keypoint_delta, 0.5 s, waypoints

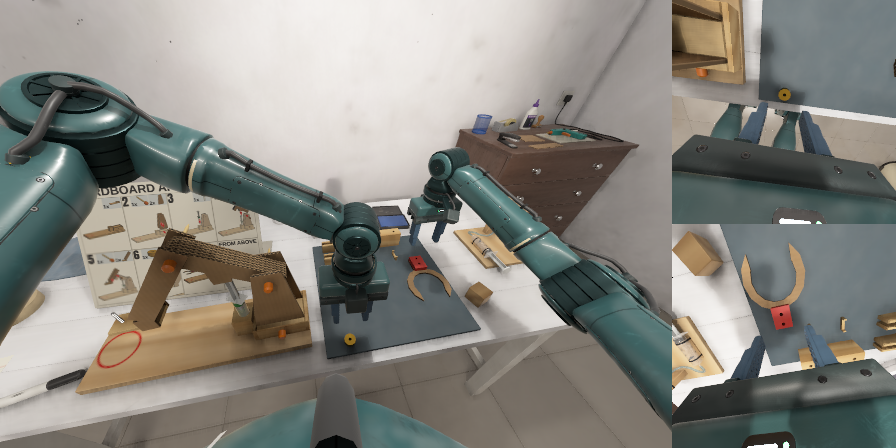R 236 399 448, 0 100 0, -98 0 -18, 56. L 28 404 233, 0 100 -1, 100 0 9, 45. Base. Head 0 38. Camera 517, 0 62 79, 100 0 0

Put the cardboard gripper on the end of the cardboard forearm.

R500590500502499500502500503 L501589495500500503500500503 B500500500
